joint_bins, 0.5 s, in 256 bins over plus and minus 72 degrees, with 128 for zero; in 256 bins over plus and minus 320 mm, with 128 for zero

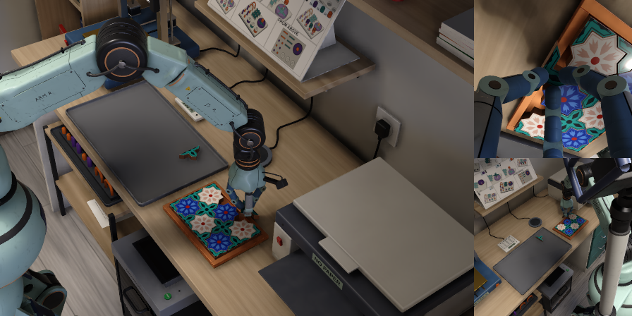R joints 28 50 80 4 43 148, 508 -283 54, 1 -1 -100, -100 -2 -1, 13, tips 0 -14 147, 13 8 147, -12 7 147. Torso joints 288. Base. Camera -239 -1265 1372, 43 59 -68, 82 -57 3

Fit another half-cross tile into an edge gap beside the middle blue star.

128 129 130 129 125 127 0 128 128 128 128 128 128 128 128 128 128 128 128 128
